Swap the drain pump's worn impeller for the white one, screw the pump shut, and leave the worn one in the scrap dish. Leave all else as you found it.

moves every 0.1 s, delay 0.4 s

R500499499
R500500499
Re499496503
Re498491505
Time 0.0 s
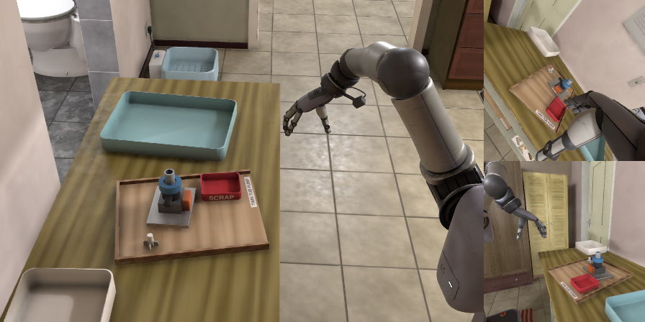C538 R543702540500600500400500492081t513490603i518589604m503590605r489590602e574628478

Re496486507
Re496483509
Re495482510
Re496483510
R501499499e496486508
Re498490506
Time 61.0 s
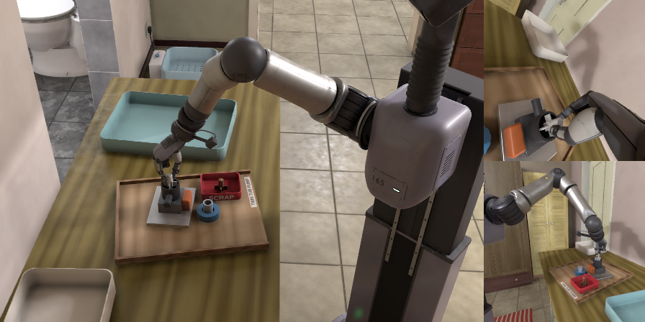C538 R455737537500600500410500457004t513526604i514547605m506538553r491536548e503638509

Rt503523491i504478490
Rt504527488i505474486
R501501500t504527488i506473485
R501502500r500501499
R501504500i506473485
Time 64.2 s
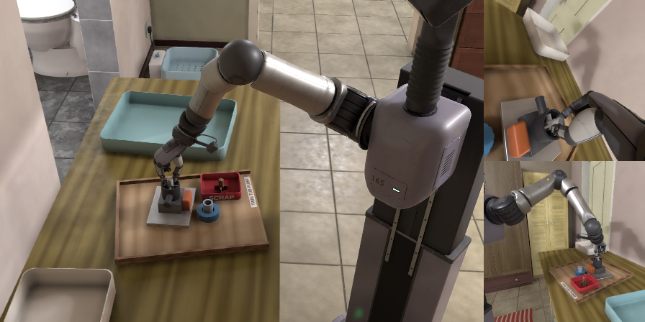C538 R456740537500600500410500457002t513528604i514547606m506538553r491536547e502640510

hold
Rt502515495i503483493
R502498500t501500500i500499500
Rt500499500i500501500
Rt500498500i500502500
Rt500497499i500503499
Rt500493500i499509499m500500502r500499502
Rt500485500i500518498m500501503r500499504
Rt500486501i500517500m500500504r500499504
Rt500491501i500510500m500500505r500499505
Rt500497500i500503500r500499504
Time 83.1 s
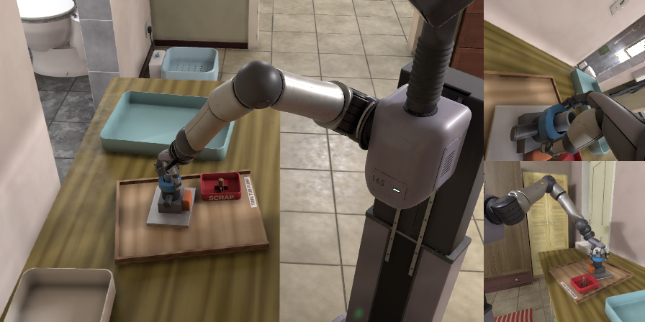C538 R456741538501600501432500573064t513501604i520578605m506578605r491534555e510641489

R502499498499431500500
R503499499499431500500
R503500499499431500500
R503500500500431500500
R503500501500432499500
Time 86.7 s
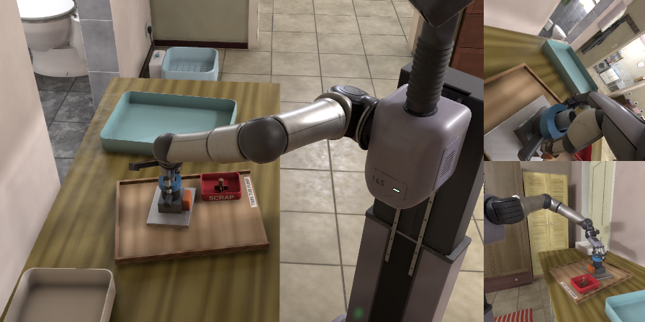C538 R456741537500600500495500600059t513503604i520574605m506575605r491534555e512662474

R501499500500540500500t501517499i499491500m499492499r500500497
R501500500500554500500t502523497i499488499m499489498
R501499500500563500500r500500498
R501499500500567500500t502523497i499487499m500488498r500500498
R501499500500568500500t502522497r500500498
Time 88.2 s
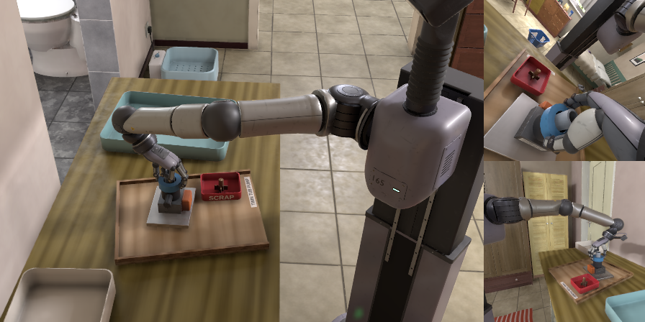C538 R456741537500600500595501469052t513507604i520572605m505572605r491535549e492673506

R500499499500569500500
R500499499500569500500
R500500499500569500500e510472487
R500500499500569500500
R500499500500569500500
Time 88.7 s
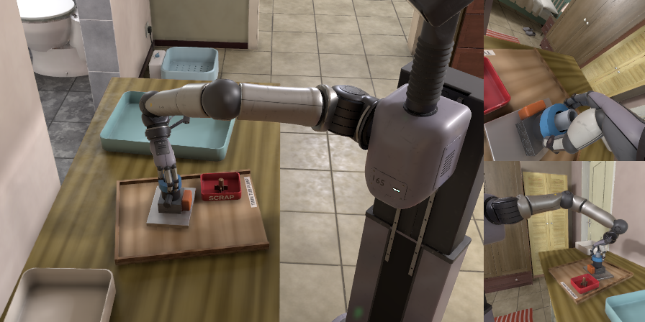C538 R456741537500600500518500402052t514507604i521572605m506572605r491536547e492664512

R501499500500568500500
R501499500500568500500
R501500500500568500500
R501500500500569500500
R501500500501569500500
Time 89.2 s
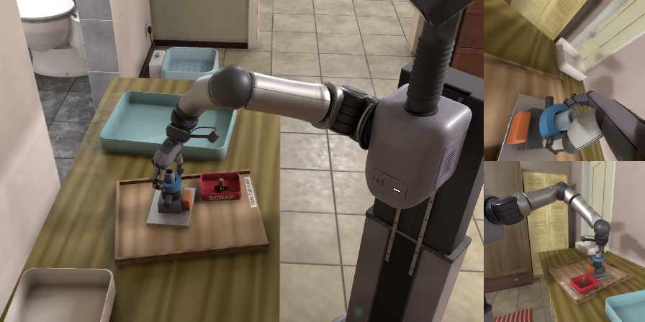C538 R456741537500600500428500430052t514506604i521571605m506571605r491536547e497652506

R501500500501569500500
R501499500501569500500
R501499500500569500500
R501499499500568500500t500524497i499490499m500491499r500501500
R501499499500568499500e495500509
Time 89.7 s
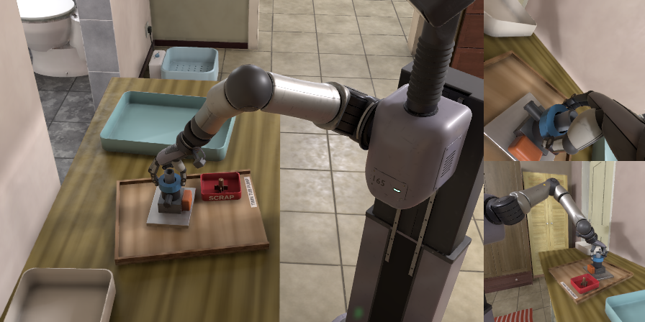C538 R456741537500600500402500520052t514505604i520570605m505571605r491536547e505645493

R502499499500568499500
R502499499500569499500e483515515
R502500499500569499500
R501500499500569499500
R501500498500568499500
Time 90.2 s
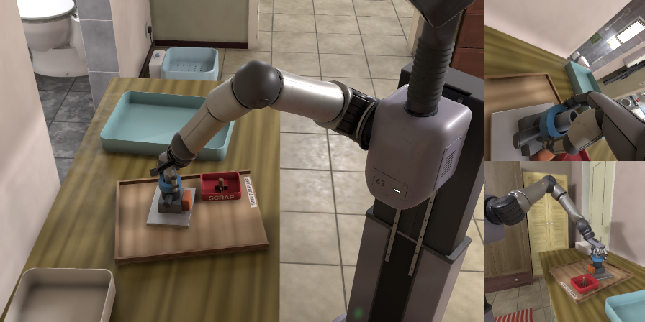C538 R456741537499600500461500592052t512505604i520570605m506571605r491536547e509641490

R501500498500568500500t503525497e476529531
R501500498500568500500
R501499499500566500500
R501499499499557499500t503523497i498488499m500489498
R500499499499545499500
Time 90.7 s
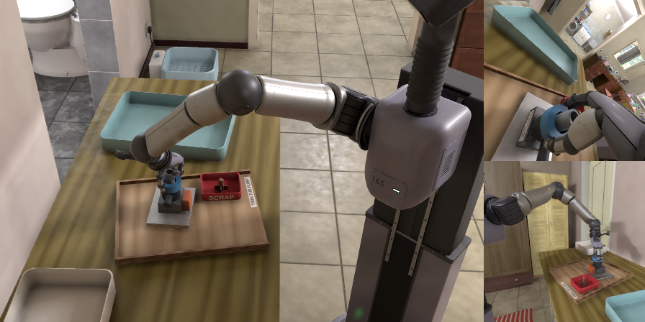C538 R456742537500600500555500583052t511506604i521570605m506571605r491537547e501650497

R500499499500528500500
R500499499500514500500
hold
hold
hold
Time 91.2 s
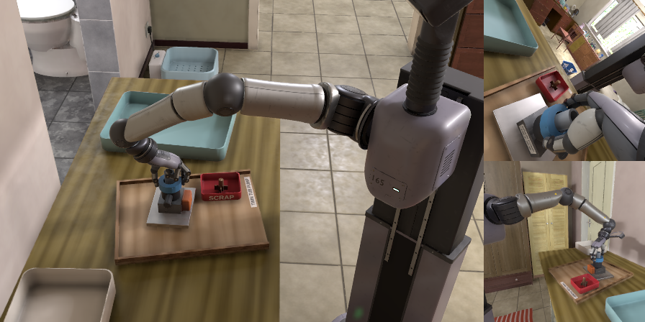C538 R456742537500600500599500517052t513506604i520571605m506572605r491537547e493659510

Rt501517499i499491500m499492499
R500499499500496501500t500506500i499497500m500497500
R500499499500487501500t500499500i500501500m500501500
R501500499500475500500t500498500i500502500m500502500
R501500500500459500500t499497500i500503500m500503500
R501499500500445500500t499496500i500503500m500504500
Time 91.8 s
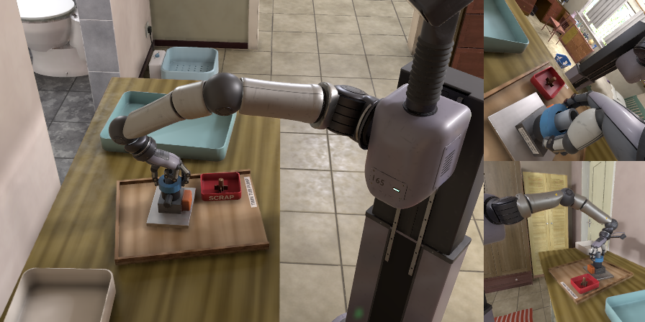C538 R456742537500600500600500509053t513507604i520571605m506572605r491537547e493660513

R501498500500437500500t499495500i500504500m500504500r500499504
R501498500501433500500t499497500m500502500r500497505
R501498500501432500500i500501500r500498506e523470471
R501498500501431500500r500499504
R501499499500431500500t500501500r500500503
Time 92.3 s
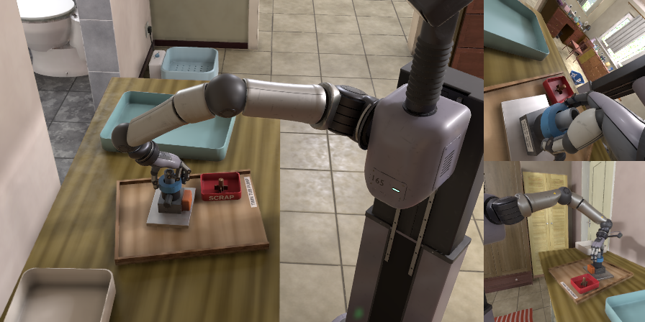C538 R456742537500600499589500546060t513503605i520576605m506576606r491537547e495657506

R501499499500431500500r500500502
R501499498500431500500
R502499498500431500500
R502499498500432500500
R502499498499432500500e500507494
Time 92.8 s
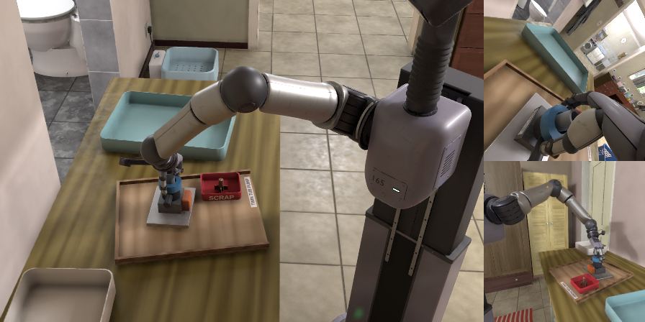C538 R456742538500600500513500599065t513500605i520578605m506578606r491534554e504645494

R502499498499432500500
R502499497499432500500
R502499497499432500500
R501499498499431500500
R501499499499431500500
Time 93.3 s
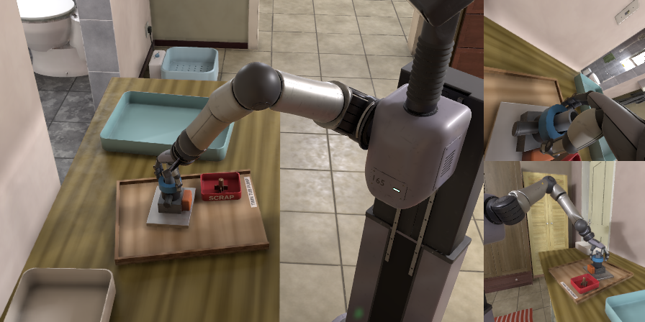C538 R456742538500600501432500573065t513501605i520578605m506578606r491534555e509642489

R502499500499431501500
R502499500499432500500
R502499500499432500500
R502499499499432500500
R502498500499432500500
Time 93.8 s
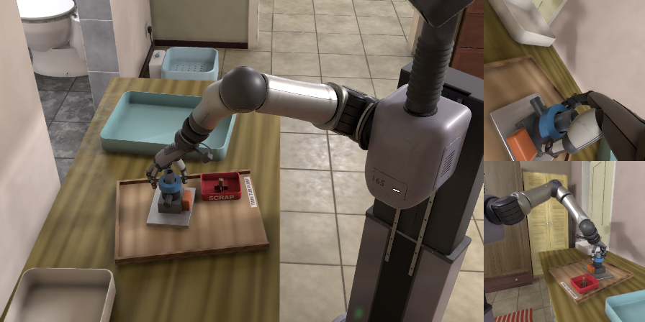C538 R456742537501600501403501475065t513501605i520578605m506578606r491534555e502648497

R502499500499432500500
R502499500500432500500
R502499500500432500500
R502499500500432500500
R501499500500432499500
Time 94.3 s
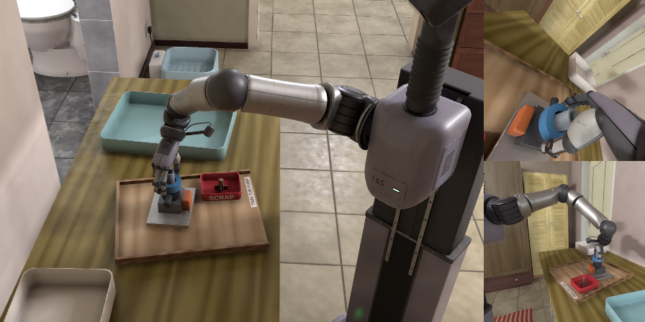C538 R456742537500600500466500406065t513501605i520578605m506578606r491534555e495656509

R501499500500432499500
R501499499500432500500
R501499499500432500500
R501499499500432500500
R501499499500431500500
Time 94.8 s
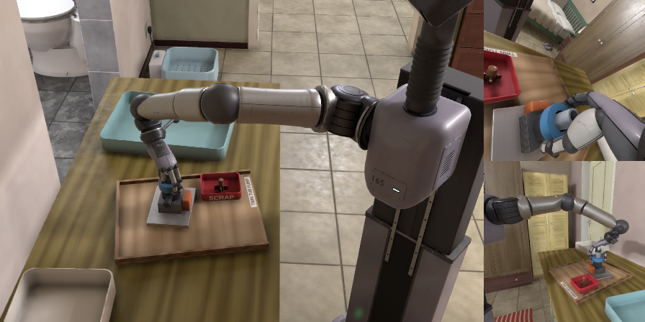C538 R456742537500600500559500419065t513501605i520578605m506578606r491534555e492667512

R501499499500431500500
R501498499500431499500
R501498500500431499500
R501498500501431499500
R502498500500431500500
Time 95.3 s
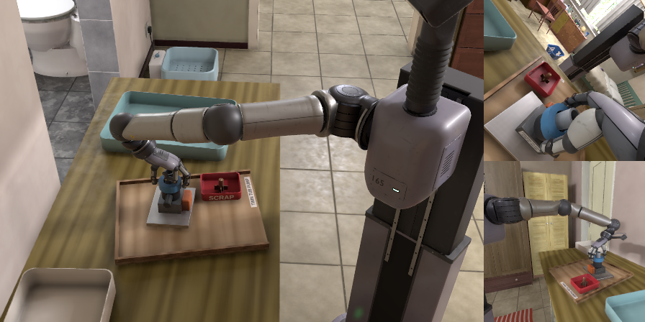C538 R456742537499600500600501503065t513501605i520578605m506578606r491534555e494673501

R502498499500433500500e533484460
R502498500501442500500
R502498500502454500500
R501498500502471500500
hold
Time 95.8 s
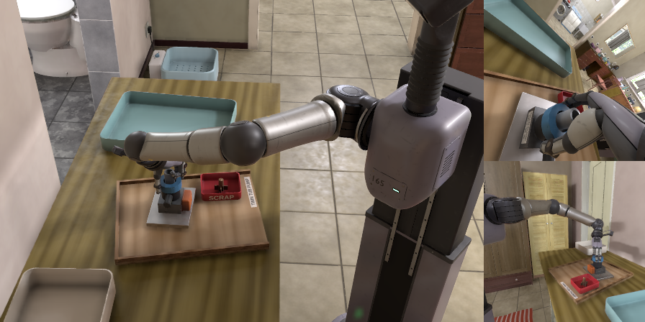C538 R456742537500600499553501585065t513501605i520578605m506578606r491534555e504669481

hold
R501499500
hold
hold
Rt500505500i500495500m500495500
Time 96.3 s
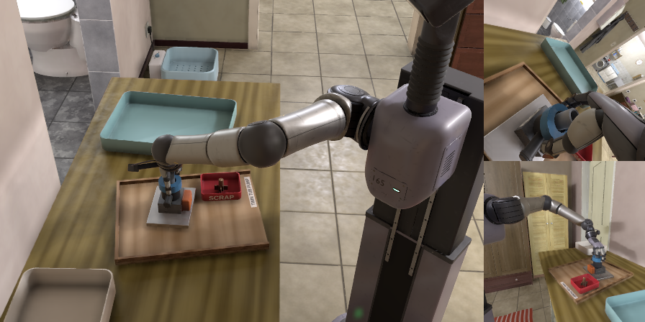C538 R456742537500600500496500600065t513501605i520578605m506578606r491534555e512664473

R501499500499501500500
Rt500505500i500495500m500495500
R501499500500504500500t500504500i500495500m500495500
R501499500500512500500t499500500i499500500m500500499
R501499500500524500500t500508500i499496500m500496499
R501500499500541500500t502517499i499493500m499492499r500500497
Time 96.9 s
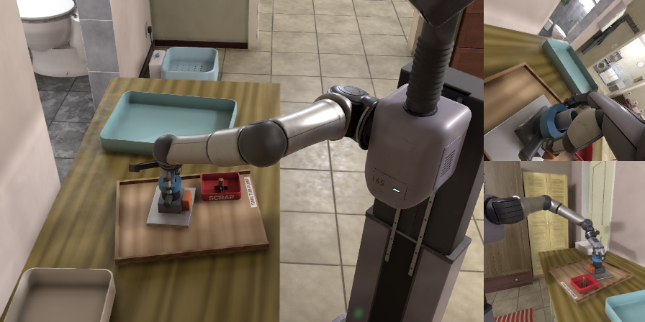C538 R456742537500600500496500600057t513504605i520574605m506574606r491534555e512663473

R501500499500555500500t503523498i499489500m499489499
R501500500500564500500
R501500500501567500500t502522497i499487499m500488498r500500498
R501500500501569500500r500500498
R501500500500569500500r500500498
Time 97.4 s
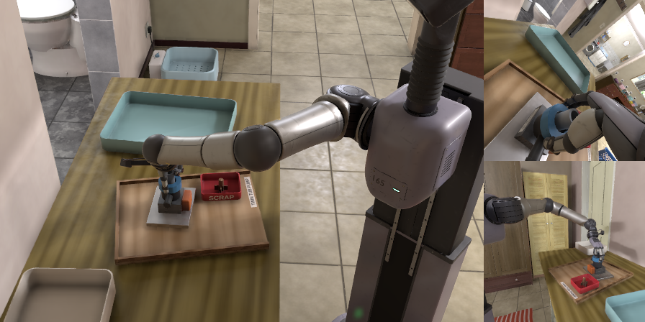C538 R456742537500600499526501596053t512507605i520573605m505573605r491534554e510667475

R501499500500569500500
R501499500499569500500r500501498
R501499499499570500500
R501499500499570500500e490485543
R501499499499570500500r500501498
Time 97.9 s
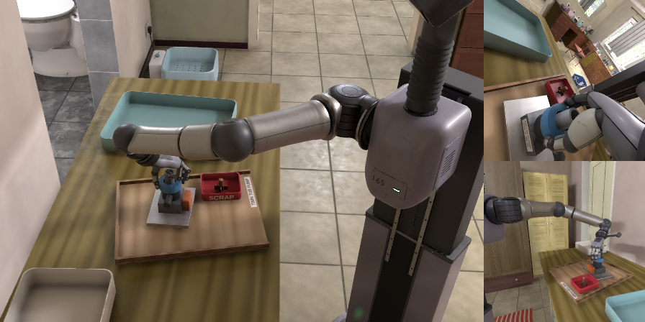C538 R456742537499600501594501534052t512508605i521572605m505573605r491534550e498675491

R501499499499570500500
R501500499499570500500
R501500499499570500500e502475509
R500500499499569500500
R500499499500569500500
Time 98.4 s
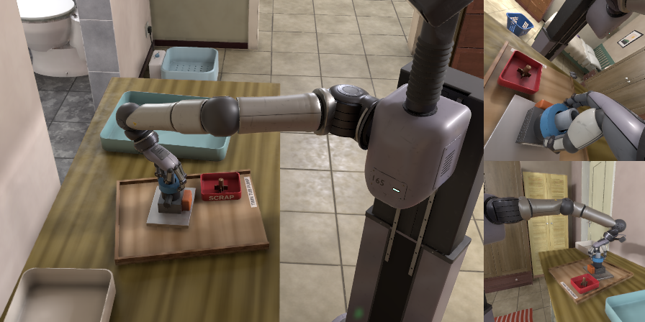C538 R456742537500600501581501441052t512507605i521572605m505573605r491536548e492672509

R500499499500569499500
R500500499500570499500
R500500499500569500500
R501499500500569500500
R501499500500569500500
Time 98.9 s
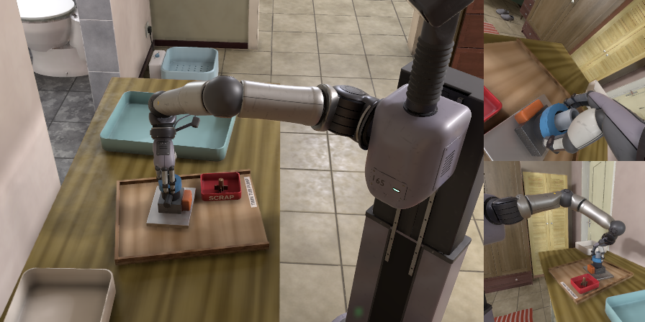C538 R456742537500600500495500400052t513507605i521572605m505572605r491536547e493662512

R501500500500569500500
R501500500500569500500
R501499500500569500500
R501500500500569500500
R501500500500570500500
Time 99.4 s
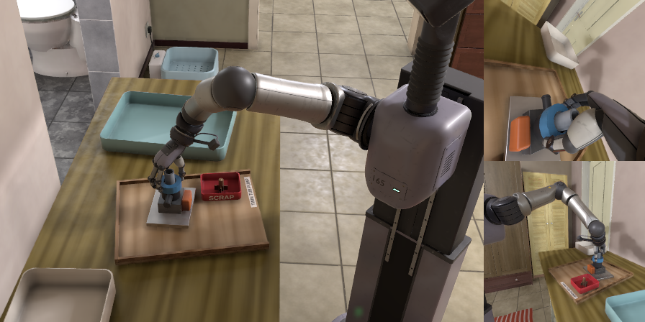C538 R456742537500600500420500441052t514506605i521571605m505571605r491536547e498651503

R501500500501570500500
R501499500501570500500
R501499499501569500500t500523497i498489499m501491499
R501499499500568500500
R501500499500563500500
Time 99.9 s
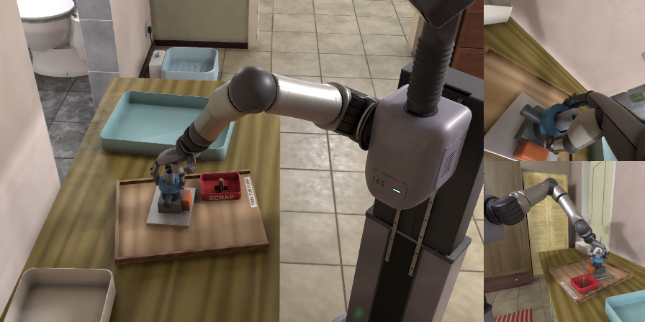C538 R456742537500600499410500543052t513506605i521571605m505571605r491536547e507644490

R501500499500555500500e486513511
R501499499500545500500
R501499499500536500500
R501499499500531499500t504523497m500490498
R501499499500528500500
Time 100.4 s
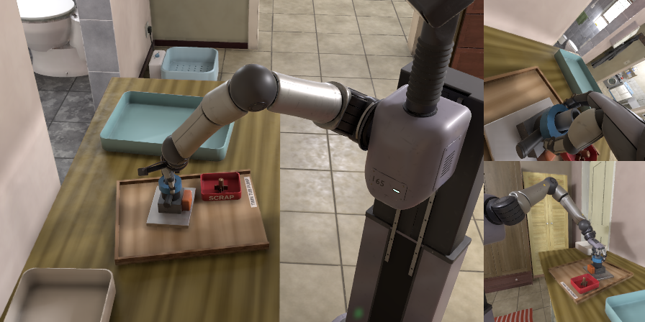C538 R456742537500600500483500599053t511506604i520571605m505572605r491536547e507643491

R501499499500527500500
R501499500500527500500
R501499500500528500500
R502499499500526500500
R502499499500519500500t507522497m499488498
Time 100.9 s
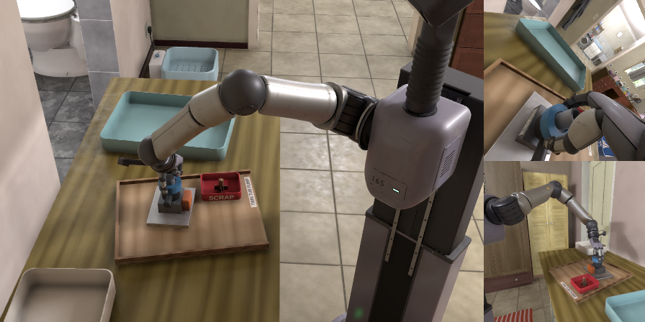C538 R456742537500600500533500595053t511507604i520571605m505572605r491536547e503648495

R502499499500511500500t510522497i497488499
hold
hold
Rt512522497
hold
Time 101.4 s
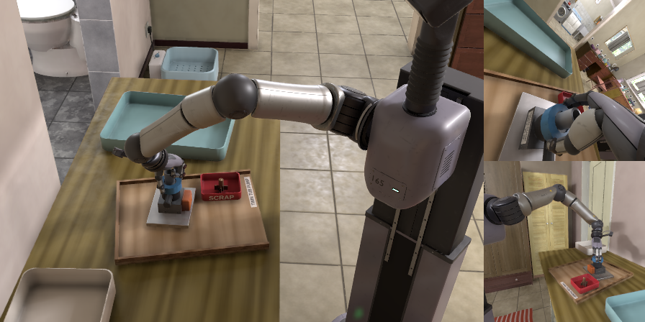C538 R456743537500600500560500580052t507507604i521571605m506572605r491536547e499653498

Rt507511500i498494500m499494500
Rt499500500i500499500m500500501
Rt499499500i500501500m500502500
Rt500498500i500503500m500503500
Rt501497500i500504500m500504499
R501499500t502491500i500507500m500507500r500499502
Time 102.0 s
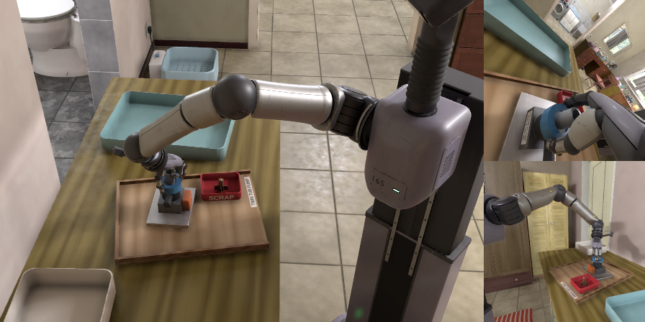C538 R456743537500600500563500578053t508507604i521572605m506573606r491536547e499653498

Rt503485499i499511500m500514500r500499504
Rt504487499i499510500r500498505
Ri499507499m499507499r500499505
Rt503498500i499503499r500499504
Rr500500503
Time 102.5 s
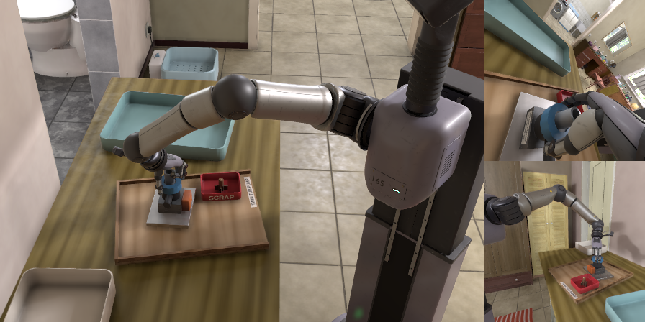C538 R456743537500600500564500577067t508499604i521579605m506580606r491535548e499653499

hold
hold
hold
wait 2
R501494500
R501486500
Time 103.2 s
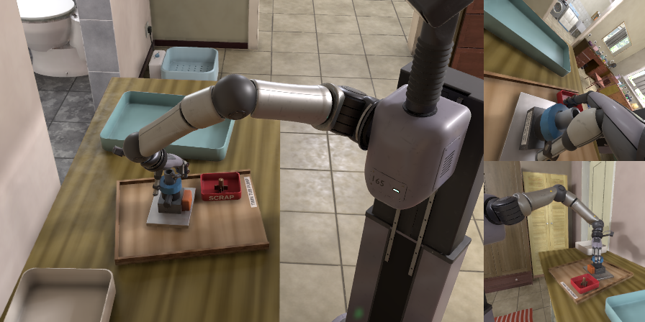C538 R456743537500600500564500577081t513489603i520588605m505590605r491534555e499653499

R501474500
R501462500
R505455499
R512452498e518466499
R523457497
R534465495
R537474495
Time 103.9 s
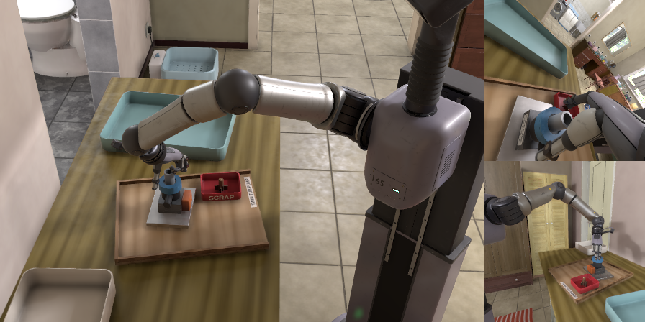C538 R456736537500600500564500577081t513489603i520588605m505590605r491534555e500649499

R534482495
R525488497
R514494498
hold
R503499499
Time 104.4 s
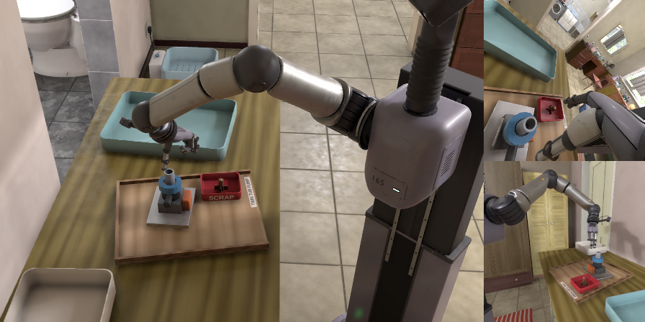C538 R465720536500600500564500577081t513489603i520588605m505590605r491534555e510635496

hold
hold
hold
hold
hold
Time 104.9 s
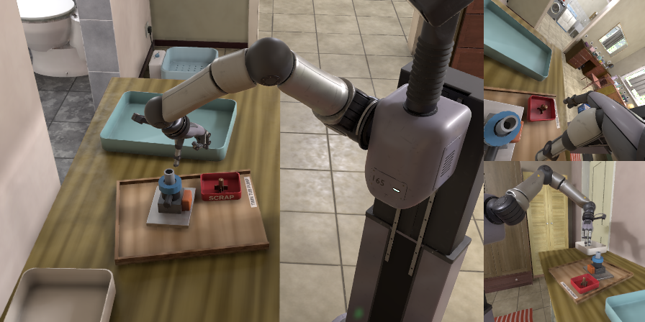C538 R471717535500600500564500577081t513489603i520588605m505590605r491534555e515631494

hold
hold
hold
hold
hold
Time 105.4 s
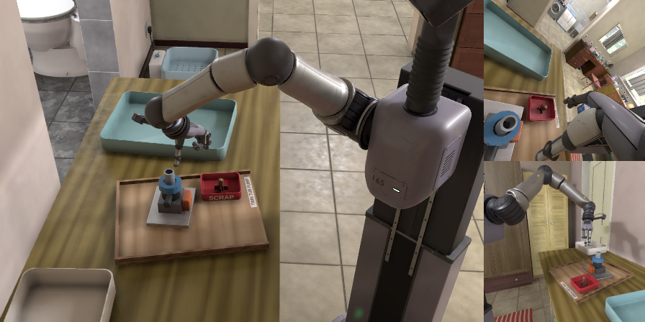C538 R471717535500600500564500577081t513489603i520588605m505590605r491534555e515631494

hold
hold
hold
hold
hold
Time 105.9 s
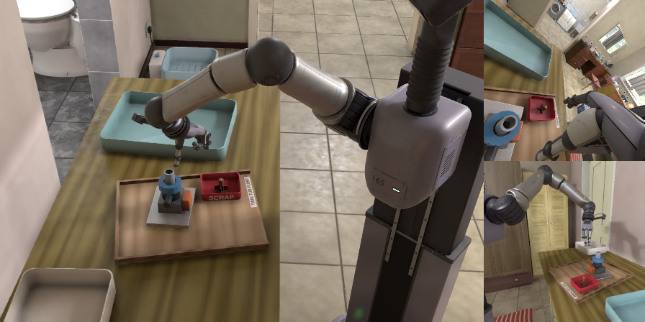C538 R471717535500600500564500577081t513489603i520588605m505590605r491534555e515631494

done
